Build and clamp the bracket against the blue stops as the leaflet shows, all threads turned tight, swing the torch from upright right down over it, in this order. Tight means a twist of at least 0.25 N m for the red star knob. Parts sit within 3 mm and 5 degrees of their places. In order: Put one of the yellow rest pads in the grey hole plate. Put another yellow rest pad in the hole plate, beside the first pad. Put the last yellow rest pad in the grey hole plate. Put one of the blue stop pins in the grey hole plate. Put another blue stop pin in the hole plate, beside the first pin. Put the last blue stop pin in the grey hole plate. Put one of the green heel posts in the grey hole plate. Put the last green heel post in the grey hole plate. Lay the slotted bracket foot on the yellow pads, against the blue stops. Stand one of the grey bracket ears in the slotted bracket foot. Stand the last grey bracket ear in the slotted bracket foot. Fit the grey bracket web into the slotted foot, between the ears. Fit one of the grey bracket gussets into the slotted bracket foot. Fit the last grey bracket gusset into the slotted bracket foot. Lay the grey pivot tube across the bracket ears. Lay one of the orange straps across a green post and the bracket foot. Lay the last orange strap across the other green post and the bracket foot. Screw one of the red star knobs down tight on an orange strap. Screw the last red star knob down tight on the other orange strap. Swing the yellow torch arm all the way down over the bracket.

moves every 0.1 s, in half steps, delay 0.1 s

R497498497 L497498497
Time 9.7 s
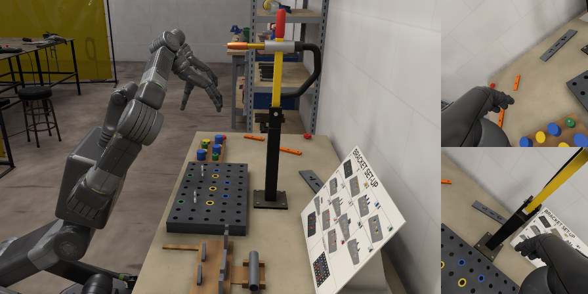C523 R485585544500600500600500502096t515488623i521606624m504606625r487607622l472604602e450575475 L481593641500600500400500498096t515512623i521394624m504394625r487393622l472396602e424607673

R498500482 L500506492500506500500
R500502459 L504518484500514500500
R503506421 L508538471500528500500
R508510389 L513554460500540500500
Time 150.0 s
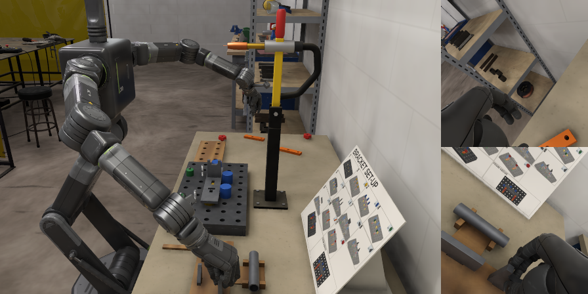C523 R503659427500600501600500492005t515536625i523556626m507556626r490540563l479539557e420573462 L545638701500600502456502410036t515479624i524428626m506428625r490460566l479461560e463564703

R497448506
R498412523499492499500r500500497e464444483
R496392548499482499500i499492497r500500497l500500498
R493402587500466500500
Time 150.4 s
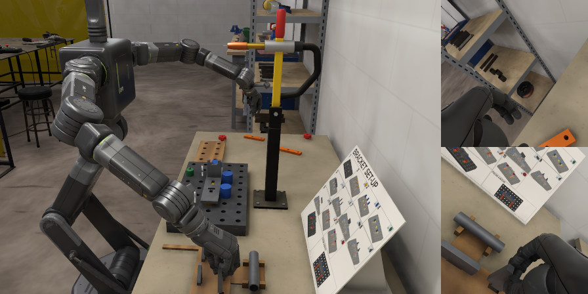C523 R502649430500600500600500495005t515536625i523556625m507555626r490540560l479540554e417568460 L545638701500600502456502410036t515479624i524428626m506428625r490460566l479461560e463564703

R491428618500454500500r500501497l500500498 L497500503
R490454639501446501500
R491464643500442500500
R490472647501440501500m498489494r499501499l500501499
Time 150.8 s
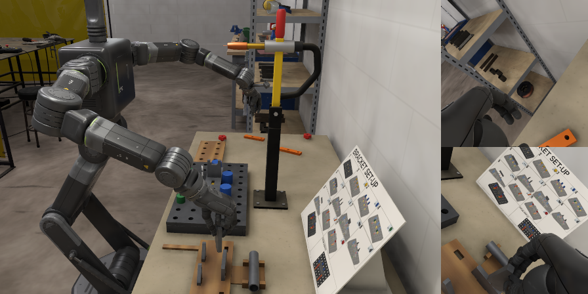C523 R500636454500600500596500529005t515536624i524556625m507555626r491541557l479540552e406561457 L545639701500600502456502410036t515479624i524428626m506428625r490460566l479461560e463564703

R490476650500440500500e504494498
R490480650503440500500e520494502
R490484650501440499500r500501499l500501499e530492503
R489490649501440501500e541498509
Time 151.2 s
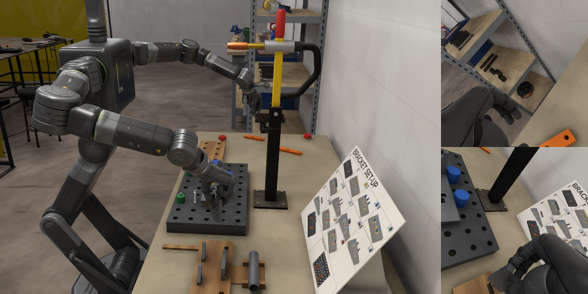C523 R498633482500600500578500563005t515536624i524556625m505555626r490542557l478541551e408560457 L545639701500600502456502410036t515479624i524428626m506428625r490460566l479461560e463564703

R489496649500442500500e551498510
R489502649501440501500e567500516
R490504650503440500500e576500522
R490506647501442499500e581502527
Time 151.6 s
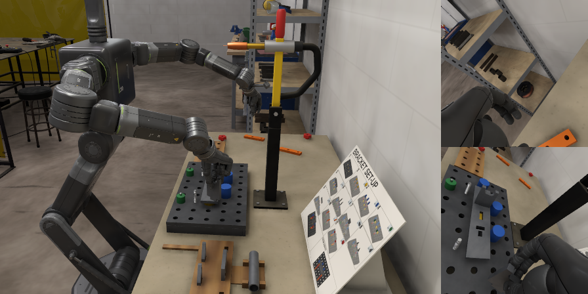C523 R496633509500600500548500588005t515536624i524556625m505555626r490542556l478542551e419560460 L545639701500600502456502410036t515479624i524428626m506428625r490460566l479461560e463564703

R489510646501444499500e586506534
R488512635500446500500e590506541
R491516618500452500500
R492528578500468500500t501518494r500501500
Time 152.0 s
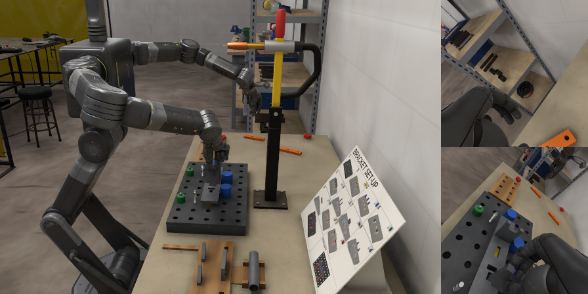C523 R494636535500600500514500599005t515536624i524556625m505555626r490542556l478542551e436561468 L545639701500600502456502410036t515479624i524428626m506428625r490460566l479461560e463565703

R495536537
R496530507
hold
R500498497501500499500
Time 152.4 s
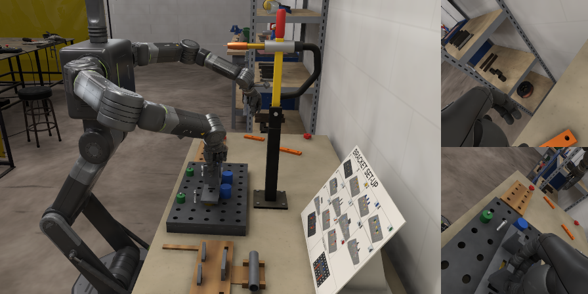C523 R494642540500600500508500600005t515535625i524556625m505555626r490543556l478542551e440564470 L545639702500600502456502410036t515479624i524428626m506428625r490460566l479461560e463564703

R499496499
hold
hold
hold
hold
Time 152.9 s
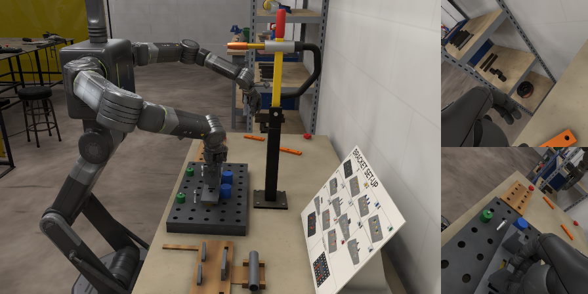C523 R494642540500600500508500600005t515535625i524556625m505555626r490543556l478542551e440564470 L545639702500600502456502410036t515479624i524428626m506428625r490460566l479461560e463564703

R499496499
hold
R499496499
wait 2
R496498499500496500500
R493500499500490500500
R493502499500488500500
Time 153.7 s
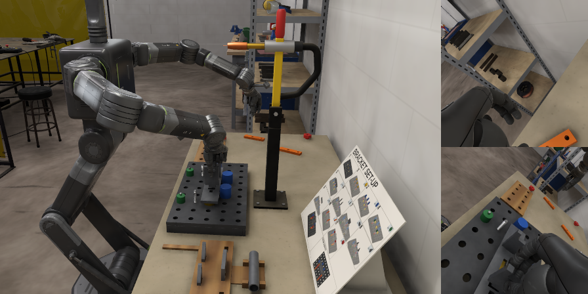C523 R494642539500600500507500600005t515535625i524556625m505555626r490543556l478542551e440565470 L545639702500600502456502410036t515479624i524428626m506428625r490460566l479461560e463564703

R494506500
R497508500
R497508500t500518494m500488494
R500506500
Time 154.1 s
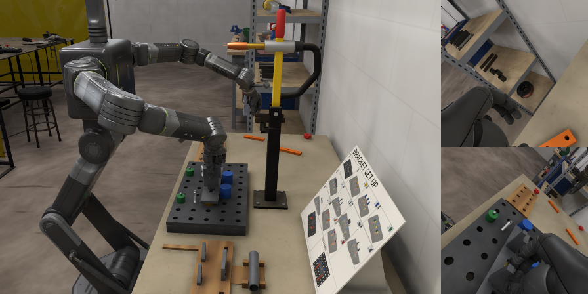C523 R493644540500600500502500600005t514535625i524556625m505555626r490543556l478542551e440566471 L545639702500600502456502410036t515479624i524428626m506428625r490460566l479461560e463564703

R500506500
R499508499
R497508500
R497506500
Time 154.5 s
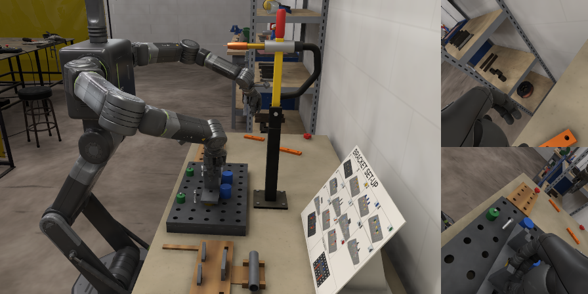C523 R493646539500600500502500600005t514535625i524556625m505554626r490543556l478542551e440567471 L545639702500600502456502410036t515479624i524428626m506428625r490460566l479461560e463564703

hold
hold
R499496499
hold
hold
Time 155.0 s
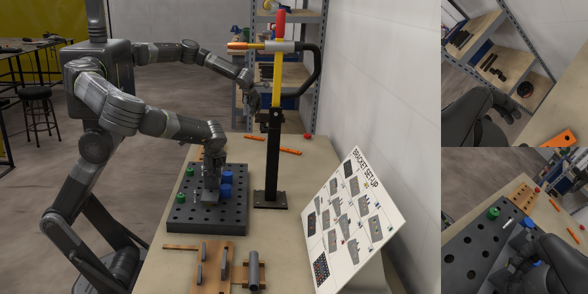C523 R493646539500600500502500600005t514535625i524556625m505554626r490543556l478542551e441567471 L545639702500600502456502410036t515479624i524428626m506428625r490460566l479461560e463565703

hold
R497498500t501516495m501490495
R497500500t500507498i499497499m500496498
R497502500t500499500i500501500m499500500
Rm499501500
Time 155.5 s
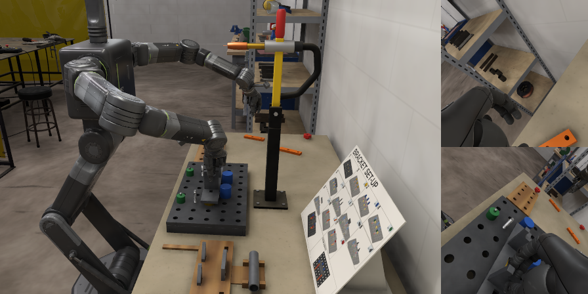C523 R493646540500600500502500600005t514535625i524556625m506555626r490543556l478542551e441567471 L545639702500600502456502410036t515479624i524428626m506428625r490460566l479461560e463564703

Rt500498500i500502500m499502500
Rt500498500i500503500m500502500
Rt500496500i500505500m500505500
Rt501493499i500508500m501510499r500500503l500499501
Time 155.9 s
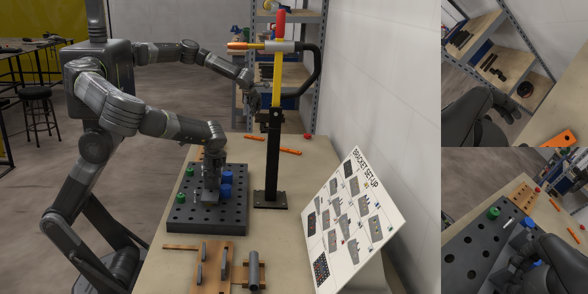C523 R493647540500600500502500600010t514532625i524558625m505557626r490543556l478542551e441567471 L545639702500600502456502410036t515479624i524428626m506428625r490460566l479461560e463564703

Rt501495499r500498506l500498505
Rr500496505l500498504
Rm501502500r500498505l501499506
Rr500501503
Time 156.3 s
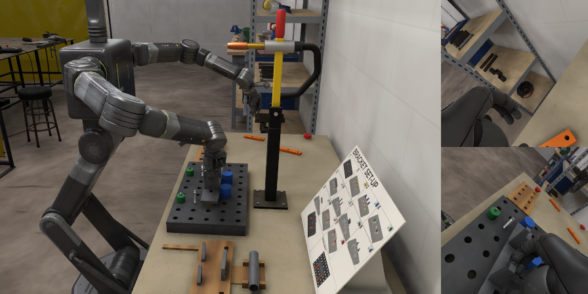C523 R493647540500600500502500600025t515527624i524566625m506567625r490540561l478540555e441567471 L545639702500600502456502410036t515479624i524428626m506428625r490460566l479461560e463564703

Rr500501503l501500504
Rt500501500r500500502l500500502
hold
Rr500499501
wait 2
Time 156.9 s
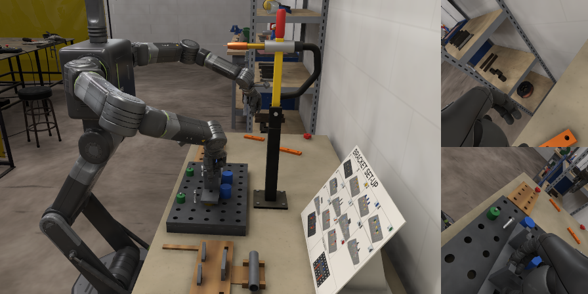C523 R493647540500600500502500600024t515528624i524566625m506567625r490540566l478539559e441567471 L545639702500600502456502410036t515479624i524428626m506428625r490460566l479461560e463564703

hold
R497480500
R497456500
R498418496500502500500
R500392489500506500500i500499500m500499500e475454482
R503388462499520499500t500501500e455452472
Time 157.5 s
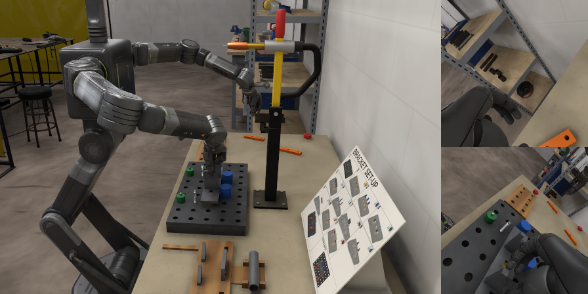C523 R493640539500600500502500600024t515528624i524566625m506567625r490540566l478539559e439565470 L545639702500600502456502410036t515479624i524428626m506428625r490460566l479461560e463564703

R505408431498536496500t501506499i500497499m500497499r500500499l501500499e432462464
R506456401498550496500t500502500i500499500m500498500r500500501l500500501e420482460 Le501498499
R508494389497556494500t500504499i500498499m500498499r499500500l501500500
R509530385496558496500t499498501i500501501m500500501r500500501l500500501
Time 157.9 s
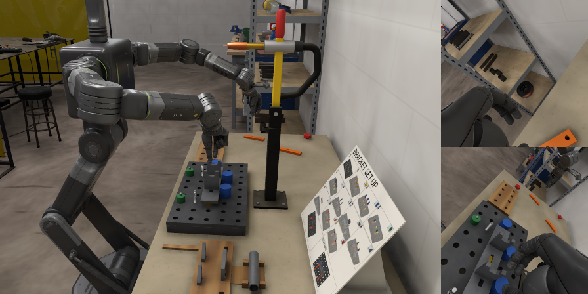C523 R495623528502600499522500597018t516531624i524564625m506565625r490540565l479539559e428557463 L545639702500600502456502410036t515479624i524428626m506428625r490460566l479461560e463564703

R511540384496560496500t500502500i500499500m500499500
R509548385496560496500t501507498i499497499m500497499r500500497l500500498
R509548385494560495500t500499500i501500500m500500501r499500500l500499500
R511548387494560495500i500501501m500501501r500500501
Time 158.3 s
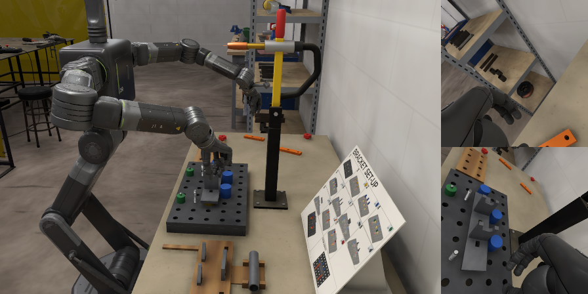C523 R497629507504600496558501582016t515533624i523563625m506563625r490540566l479539559e415560459 L545639701500600502456502410036t515479624i524428626m506428625r490460566l479461560e463564703

R511546387494560495500m500502501r500500502l500500501
R511546387493560496500i500501500e480502495
R511546387493560496500e490502499
R512546388493560496500e503500500
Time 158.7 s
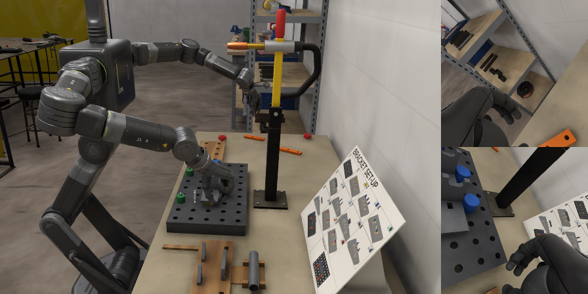C523 R500639485504600491585502553019t515530624i524564626m506564625r490540566l478539559e409562457 L545639701500600502456502410036t515479624i524428626m506428625r490460566l479461560e463564703

R511546387493560496500
R512544391491558497500
R511542398491554497500
R510534416494546497500
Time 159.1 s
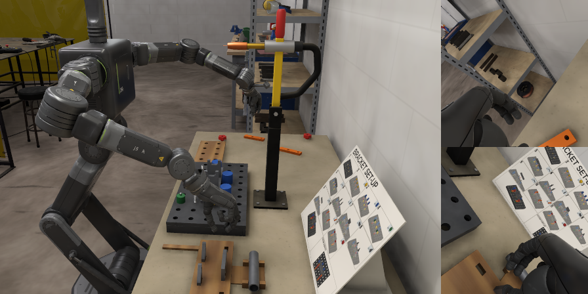C523 R502648463501599486599501517020t515530624i524564625m506564625r490540566l478539559e410562458 L545639701500600502456502410036t515479624i524428626m506428625r490460566l479461560e463564703

R507524438494534497500
R503512465496520499500
hold
R500496497
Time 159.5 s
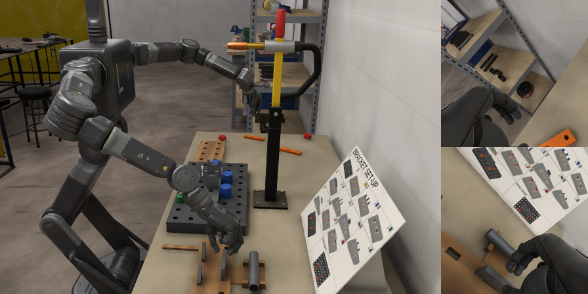C523 R504654450498599483600500493020t515530624i524564625m506564625r490540566l478539559e414565459 L545639701500600502456502410036t515479624i524428626m506428625r490460566l479461560e463564703

hold
hold
R500514503
R500530503
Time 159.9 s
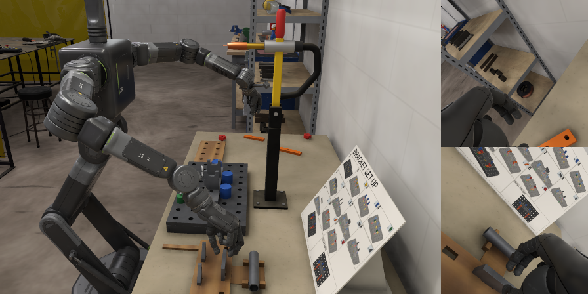C523 R504654449498598483600500492020t515530624i524564625m506564625r490540566l478539559e414565459 L545639701500600502456502410036t515479624i524428626m506428625r490460566l479461560e463564703

R500542503
R500538503t500502500i500498500m500497500
R499524501t500504500i500496500m500495500
Ri500496500m500495500
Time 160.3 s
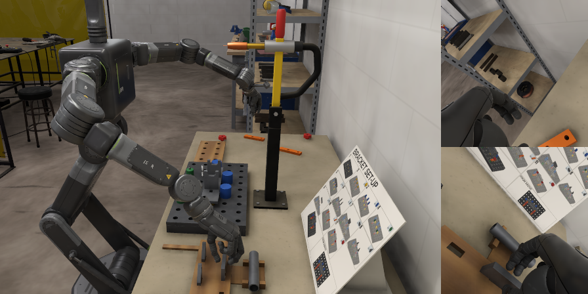C523 R504661450498598483600500492018t515530624i524564625m506563625r490540566l478539559e417567460 L545639701500600502456502410036t515479624i524428626m506428625r490460566l479461560e463564703

R499498501t500503500i500496500m500495500
Rt500503500i500495500m500495500
Rt500503500m500495500
Rt500503500i500495500m500499499
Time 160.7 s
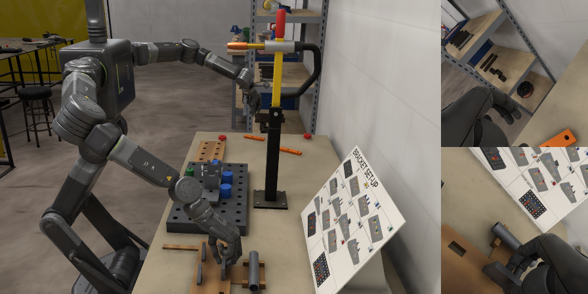C523 R504662450498598483600500492009t515534624i524558625m506557626r490540566l478539559e418568460 L545639701500600502456502410036t515479624i524428626m506428625r490460566l479461560e463564703

Rt500499500i500495500m500500499
Rt501505498i499498499m500496498r500500499
Rt501512496i498495497m499492497r500500497l501500498
R497494500t502518494i498494497m499491497
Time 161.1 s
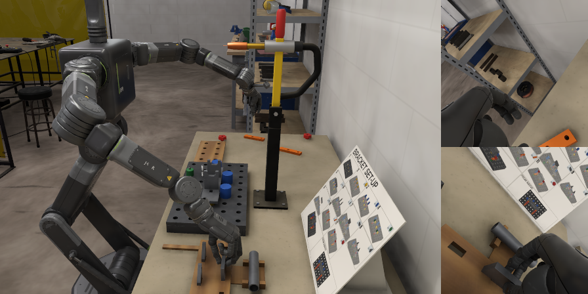C523 R504662450498598483600500492007t515534624i524556625m506556625r490540565l479539559e418568460 L545639701500600502456502410036t515479624i524428626m506428625r490460566l479461560e463564703

R497474503i498493497r500500497l501501497
R497450506m500492496r500500497
R498420526500496497500r500500497l501500498
R494402553501492499500i499492497r500500497l500500498e457466487
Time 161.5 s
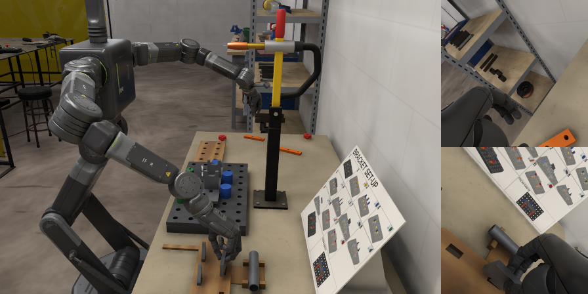C523 R504655451499598483600500492005t515536624i523556625m507555625r490540562l479540556e414565459 L545639701500600502456502410036t515479624i524428626m506428625r490460566l479461560e463564703

R493404589500488500500r500500497l500500498
R491420615500486500500
R488434632500482500500r500501497l500501498
R488440632500482500500
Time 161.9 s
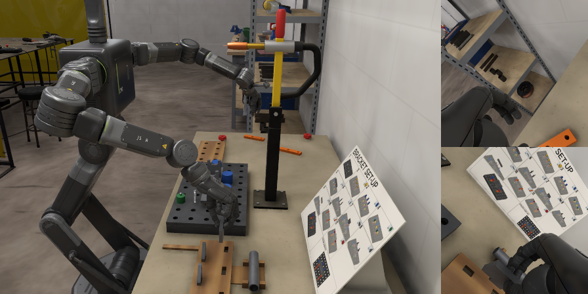C523 R502640470501598483600499501005t516536624i524556625m507555625r490540559l479540554e408561457 L545638701500600502456502410036t515479624i524428626m506428625r490460566l479461560e463564703

R488442635500480500500
R488446635500482500500t500515494r500501499l500501498
R487450636501480501500e538488506
R487454636501482501500e548484510
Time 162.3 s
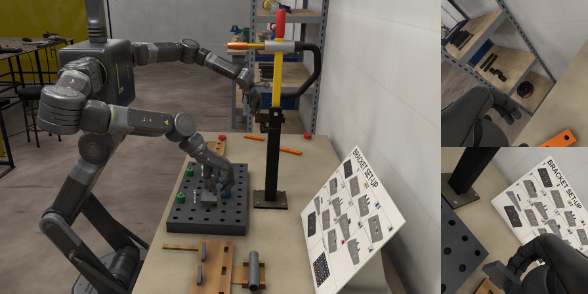C523 R500630495503598483599499514005t515536624i524556625m507555625r490541557l478542551e411560458 L545639701500600502456502410036t515479624i524428626m506428625r490460566l479461560e463564703

R487460636500480500500t501515495i499493497r499501499e560480518
R486464640500480500500
R487468642500480500500
R487472642501482501500
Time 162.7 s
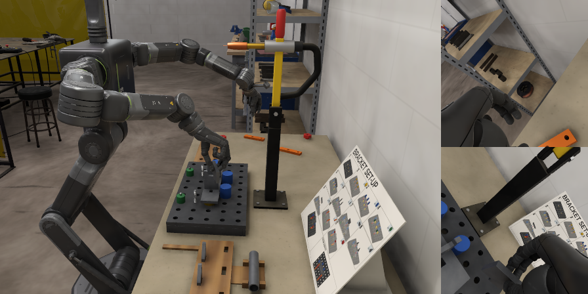C523 R498623521505598483596499526005t515536624i524556625m507555625r490542556l478542551e424557462 L545639701500600502456502410036t515479624i524428626m506428625r490460566l479461560e463564703

R487478639501482501500
R487484633500482500500e598490554
R487508606500484500500e584500554
R491534577500488500500e566510546
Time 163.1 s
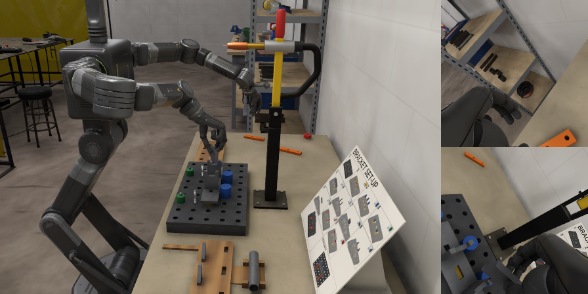C523 R496621543507598484593500536005t515536624i524556625m507555625r490542556l478542551e438556469 L545639702500600502456502410036t515479624i524428626m506428625r490460566l479461560e463564703

R493558540
R498568517
R496576502
R497574497
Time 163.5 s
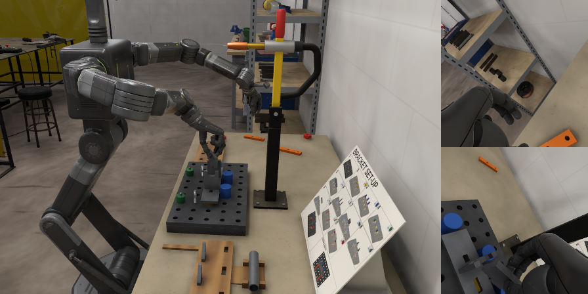C523 R495634551507598484592500539005t515536624i524556625m507555625r490542556l478542551e447563476 L545639702500600502456502410036t515479624i524428626m506428625r490460566l479461560e463564703

R499566499
R499554499500502500500i498494498m499491496r500501499e507530510
R497532500500514500500e512522514
R497510500501530499500e518516519
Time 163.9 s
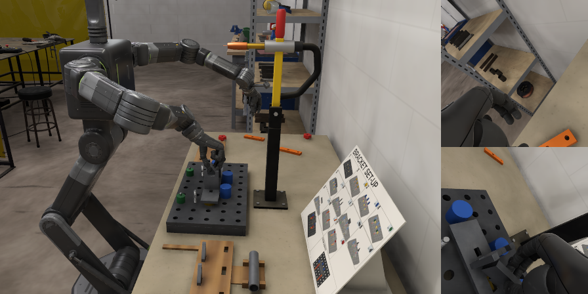C523 R495645551506598484593501537005t515536624i524557625m507555625r490543556l478542551e449569478 L545639702500600502456502410036t515479624i524428626m506428625r490460566l479461560e463564703

R500498500501540499500
R500496500500542500500
R500496500500540500500
R500496500500538500500
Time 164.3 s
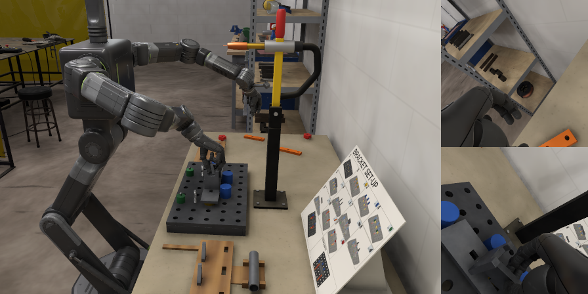C523 R495645551502599483599500512005t515536624i523557625m507555625r490543556l478542551e453572482 L545639702500600502456502410036t515479624i524428626m506428625r490460566l479461560e463564703

R499498499500534500500
R499496499499528499500
R497498500499518499500
hold
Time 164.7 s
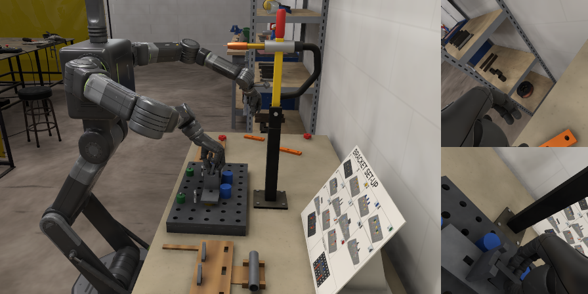C523 R495645551499598483600500493005t515536624i523557625m507555625r490543556l478542551e455575486 L545639702500600502456502410036t515479624i524428626m506428625r490460566l479461560e463564703

hold
Rt500515495m499490495
hold
R499496499500496500500
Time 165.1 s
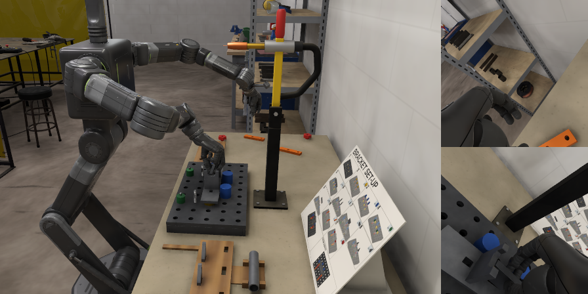C523 R495646551499598482600499492005t515536624i523556625m507555625r490543556l478542551e456575486 L545639702500600502456502410036t515479624i524428626m506428625r490460566l479461560e463564703

R500498497500488500500
R500500497500486500500
R500504497e497494494
R499506499e501498501
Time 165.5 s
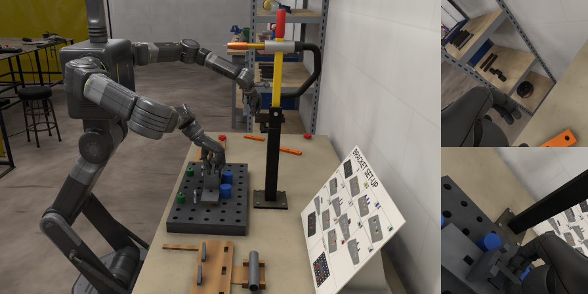C523 R495646551500598482600500499005t515536624i523556625m507555625r490543556l478542551e455575485 L545639702500600502456502410036t515479624i524428626m506428625r490460566l479461560e463564703

R499506499e503498503
R497506500
R497506500
R497508500
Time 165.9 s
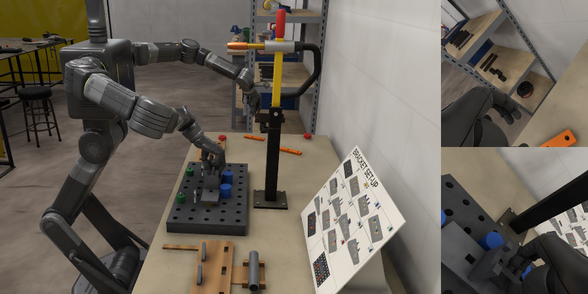C523 R495648551500598482600500499005t515536624i523556625m507555625r490543556l478542551e455575485 L545639702500600502456502410036t515479624i524428626m506428625r490460566l479461560e463564703

R499508499
R499506499
hold
hold
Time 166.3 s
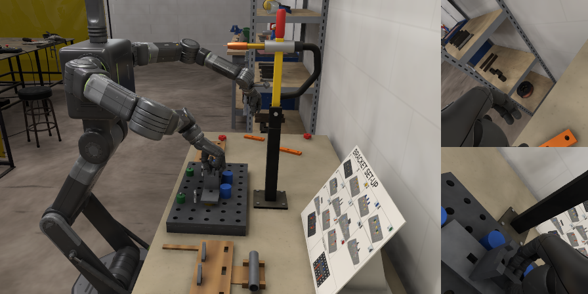C523 R495649551500598482600499499005t515535624i523556625m507555625r490543556l478542551e455576486 L545639702500600502456502410036t515479624i524428626m506428625r490460566l479461560e463564703

hold
R499496499
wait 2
Rt499515494i500495498m498490494
R499500499t499509497i500497499m499494497
